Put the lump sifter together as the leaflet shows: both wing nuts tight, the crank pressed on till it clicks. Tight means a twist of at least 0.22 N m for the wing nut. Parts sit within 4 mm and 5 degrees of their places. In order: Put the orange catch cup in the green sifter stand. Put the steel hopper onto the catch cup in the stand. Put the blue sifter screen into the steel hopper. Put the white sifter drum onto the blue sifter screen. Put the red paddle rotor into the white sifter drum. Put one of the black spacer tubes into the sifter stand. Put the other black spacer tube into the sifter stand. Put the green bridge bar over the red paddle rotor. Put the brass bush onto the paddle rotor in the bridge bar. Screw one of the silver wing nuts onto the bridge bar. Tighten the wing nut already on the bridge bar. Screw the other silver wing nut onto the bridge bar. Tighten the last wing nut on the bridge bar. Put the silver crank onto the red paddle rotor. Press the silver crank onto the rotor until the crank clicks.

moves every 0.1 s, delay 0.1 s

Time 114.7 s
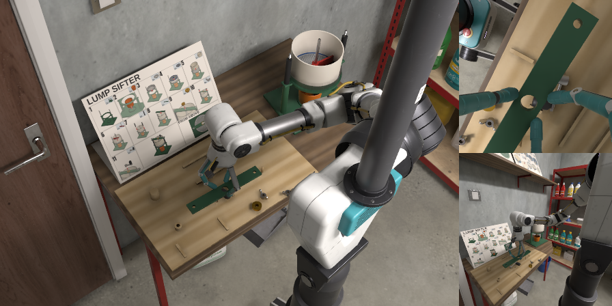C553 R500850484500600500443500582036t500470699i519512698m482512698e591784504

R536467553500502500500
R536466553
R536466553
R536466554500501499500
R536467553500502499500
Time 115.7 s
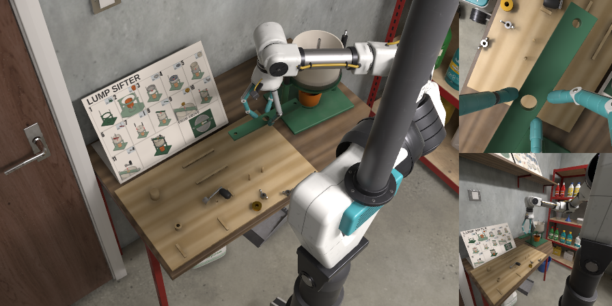C553 R530825529500600500447500585037t500470699i519512699m482512698e621759514

R536467554500502500500
R537468554m500491499
R537469554
R537470554500501500500e515476501
R537471555
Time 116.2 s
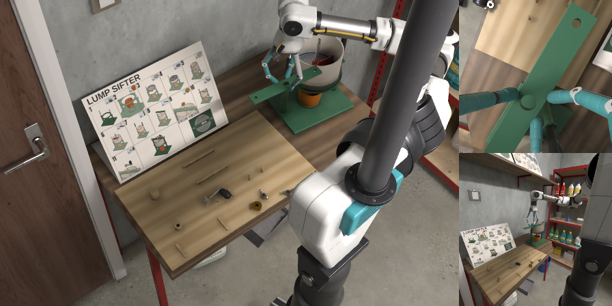C553 R544813549500600500448500586037t500470699i519512699m481512698e628750514

R538471556501502499500
R538473555
R538474555
R536476552501501500500
R533480548501501500500
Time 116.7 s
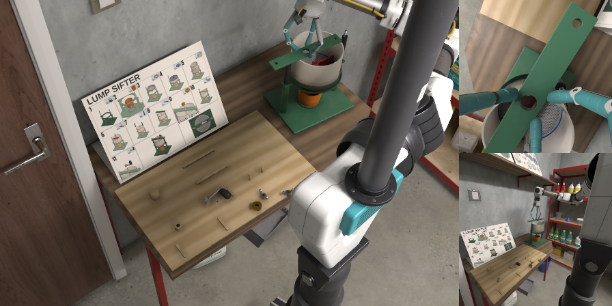C553 R559803572501600499450501587037t500470699i519512699m481512699e631744515

R526494538
R519508527
R511518515
R505520506
R502514501
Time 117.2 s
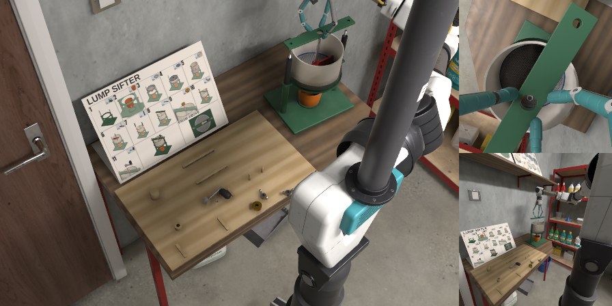C553 R570803588500600500451501587037t500470699i519512699m481512699e628743517

hold
R500501498
hold
hold
R500498498500501500500
R500499498
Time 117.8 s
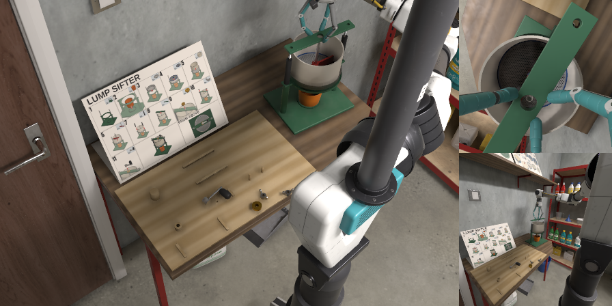C553 R570806588501600500451500587037t500470699i519512699m481512699e628744516

R499504498500500500500
R498510499500499500500t500514496i499491498
R499513499
R499513499
R500511498
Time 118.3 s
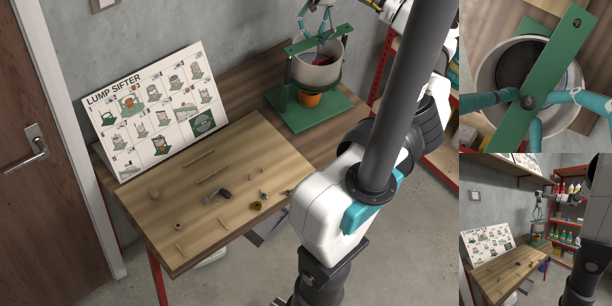C553 R570810589501600500451500587037t500470699i519512698m481512699e627746516

R500510498
R500509498
R500509498
R500509498
R500508498
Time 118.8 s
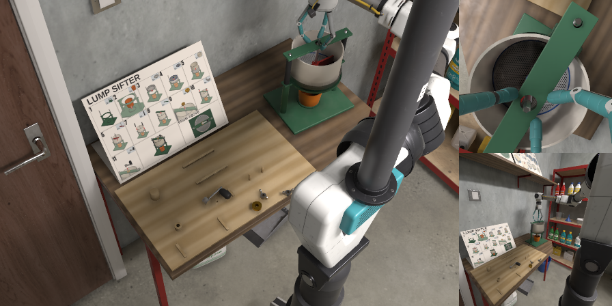C553 R570815589501600500450500587037t500470699i519512698m481512699e627747516

R500505498
R500502498
hold
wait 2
Rt500511498i499494499m500494499
R500496498t500504500i500498500m500498500
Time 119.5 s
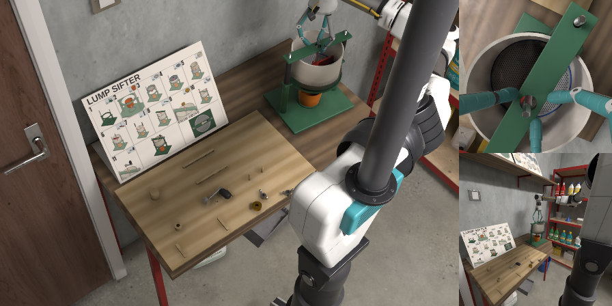C553 R570817589501600500450500587037t500470699i519512698m481512698e627748516

R500486498t500499500i501500500m499500500
R499474497t500499500i501500500m499501500
R498458494501499501500t500499499i502501500m498501500e504485502
R495451487503497501500t500497500i504502500m496502500
R491458473507495501500t500494500i509505500m490505500
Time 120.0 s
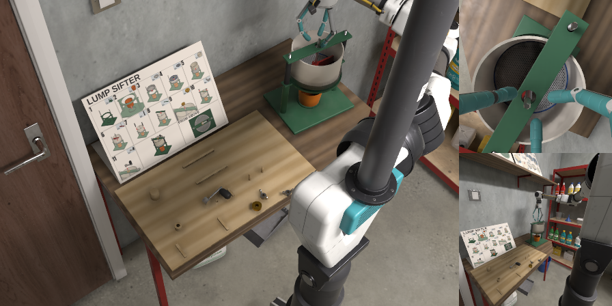C553 R570809588500600500450500587040t500468699i520513698m480513699e628746516

R485472458510493501500t500496501i509504501m491504501
R480491445514490502500t500500501
R477505436517488503500t500501500i503501501
R475517432518486503500m499501500
R475523430517486503500
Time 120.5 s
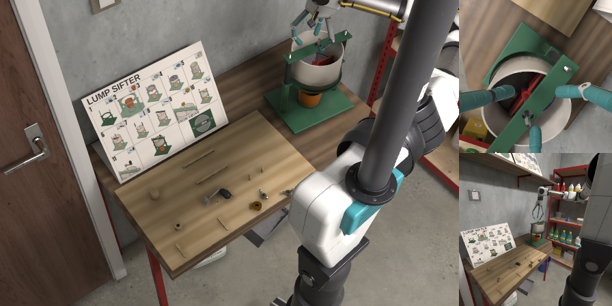C553 R562802569497598521439481577057t500464699i530517700m470517700e644738509

R474528432513485503500
R474531434509484502500
R474534437503483500500
R475535439498482498500
R475536441493482496500
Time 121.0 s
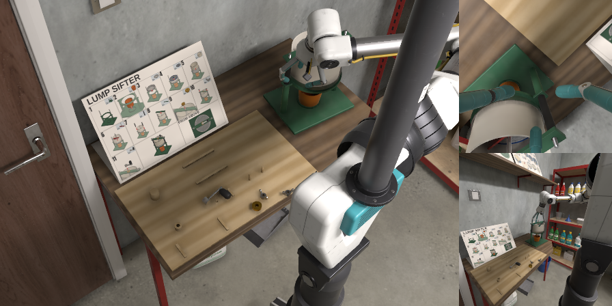C553 R551815544489594531424472558057t500464699i530517700m470518700e648740506

R475536443490482494500
R475536443489482493500e476531507
R475536443489482493500e473532507
R475536442490482493500
R475537442490482494500
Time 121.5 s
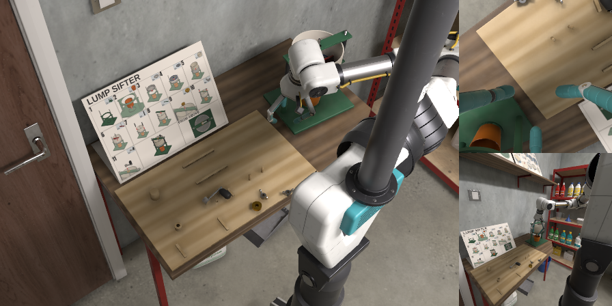C553 R541831520492598515409486540057t500464699i530517700m470518700e637754508

R474537442491483494500
R474537442492483495500
R475537442494484496500
R475537442496485497500
R476537442497486497500
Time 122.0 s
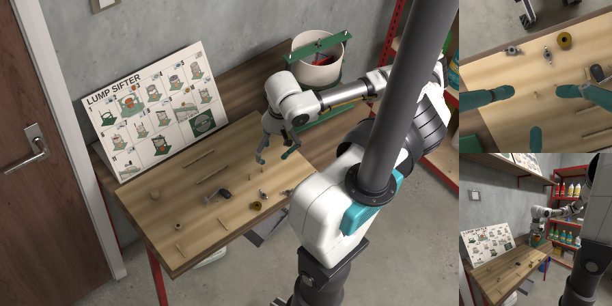C553 R531845499496600504402496521057t500464699i530517700m470518700e626767508

R476539444498486498500
R480543454498488498500
R486545466498490498500
R492541480499493498500e488515491
R497532490499496499500e495508494
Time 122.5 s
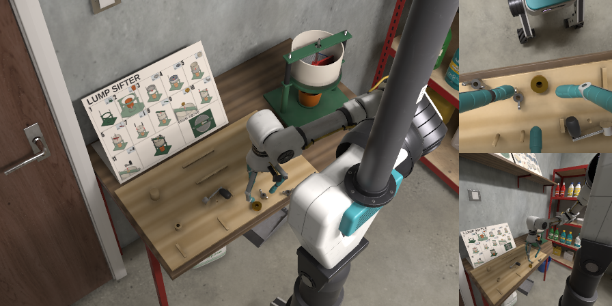C553 R523862480500600500400500504057t500464699i530517700m470518699e612783503

R499519496
hold
hold
hold
hold
R500509499t500505500i496497500m504497500
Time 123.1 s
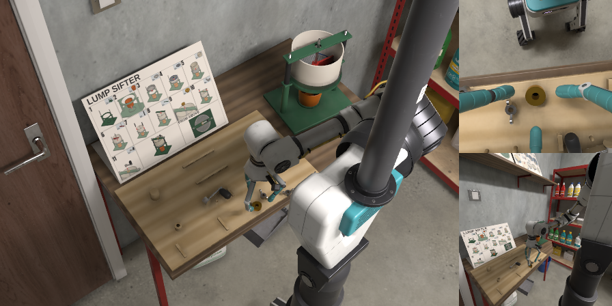C553 R523869479500600500400500501057t500464699i530517700m470518699e610785501

R500519499501499501500
R500525499t500505500i496498500m504497500
R500523499i496498499m504498499
R500515499t500507499i490495498m509495498
R500508499t500501500i500500501m500500501
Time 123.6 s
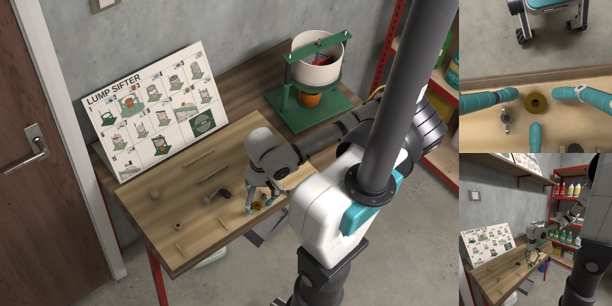C553 R523877479500600500400500500041t500472699i523513699m477513699e610788499

Ri503502501m498501501
Rt500497501i505503501
Rm498501500
hold
Rt500505500i495497500m505497500
Rm505497500
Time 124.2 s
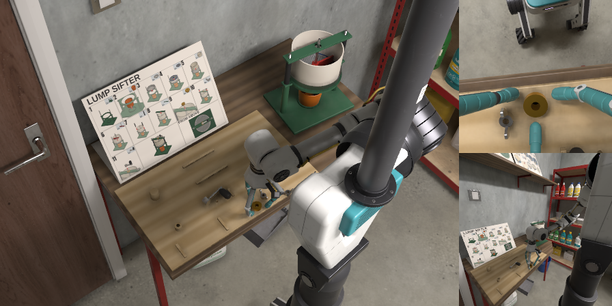C553 R523878479499600500400499500044t500472700i524514700m475514700e610788499

Rt500506500
Rt500505500i495497500m505497500
Rt500505500
Rt500505500i495497500m505497500
Rt500505500i495497500m505497500
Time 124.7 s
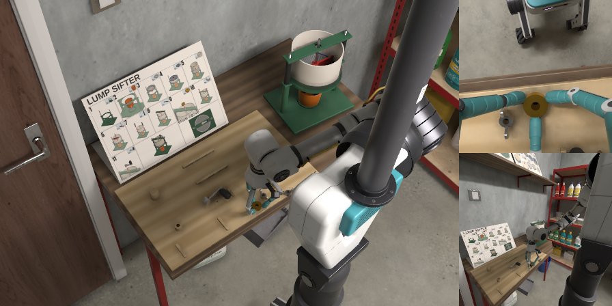C553 R523878479499600500400499500026t500481700i517510700m483510700e610788499

Rt500502499i497498499m503498499
Rt500506498i492496497m508495497
Rt500509496i489493495m511493495
R500493499t500509497i489494496m511494496
R500482499
R502468504
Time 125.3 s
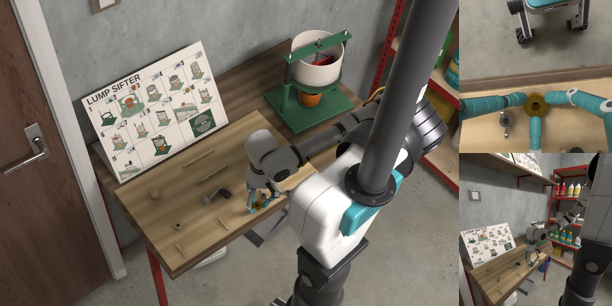C553 R523877479499600500400499500024t500482699i516510699m484509699e610788499

R506456513
R511451527
R517452539
R522456549
R524458554
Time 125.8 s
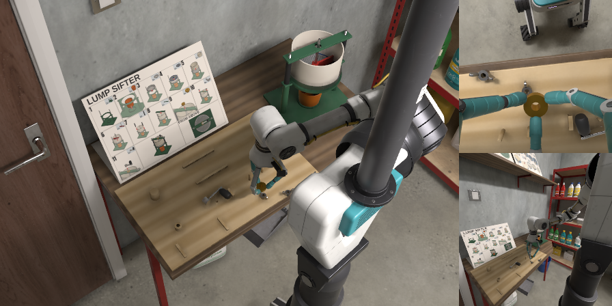C553 R528859490499600501400499500024t500482699i516510699m484510699e618777506

R525459555
R525459555
R525459555
R525460555
R525459556
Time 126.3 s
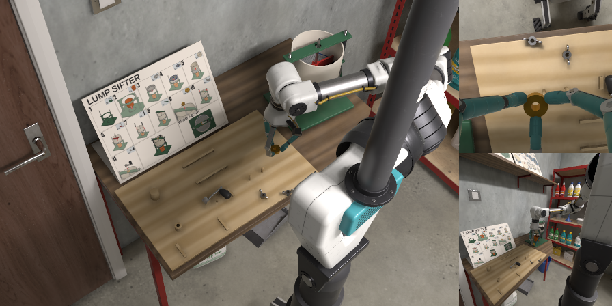C553 R537844511499600500400499500024t500482699i516510699m484510699e628763510

R524459556
R524459556
R524459555
R525460555
R525459556e512472501
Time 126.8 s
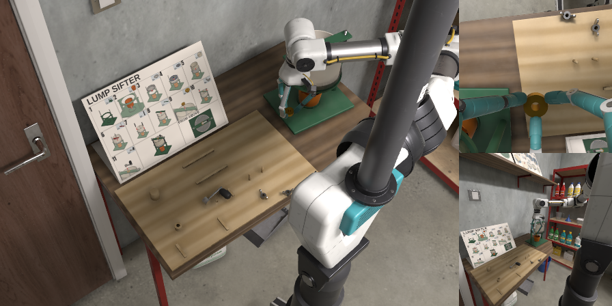C553 R547828534499600500400499500024t500482699i516510699m484510699e636749511

R525459556e507477502
R525459555
R525460555
R525459555
R525459555
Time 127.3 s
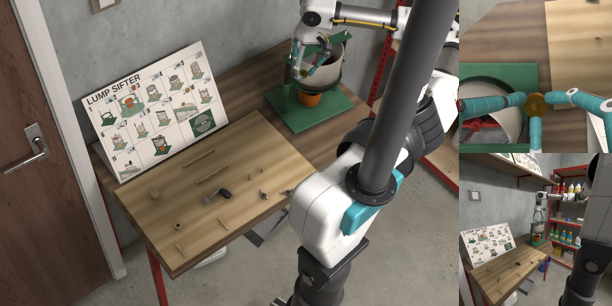C553 R559811560499600500400499500024t500482699i516510699m484510699e639739512

R525459555501501499500
R524462552
R522465549
R519477541
R515494531
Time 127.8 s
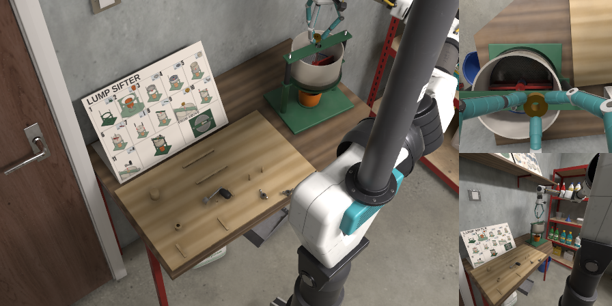C553 R568798579500600500400500501024t500482699i516510699m484510699e634738515

R510510520
R505518510
R502517503
R500511499
hold
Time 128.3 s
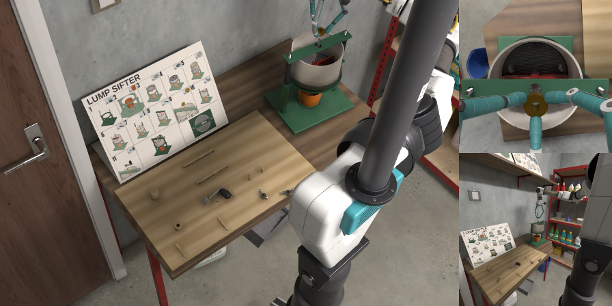C553 R571802587500600500400500501024t500482699i516510699m484510699e631740516

R500500498
Rt500507498i489493496m510493496
hold
R500499498500500501500
R501502498
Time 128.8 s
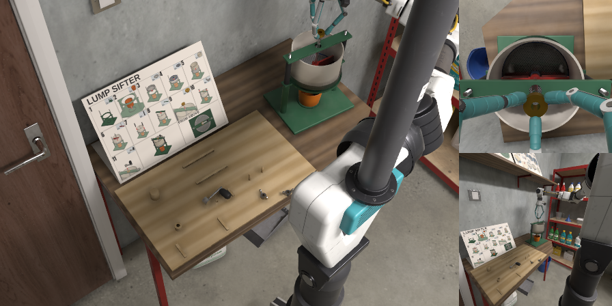C553 R571803587500600501400500501024t500481699i516509699m484509699e631740516

R502506497500500502500
R503509497
R502511497
R500512498500500501500
R499512498
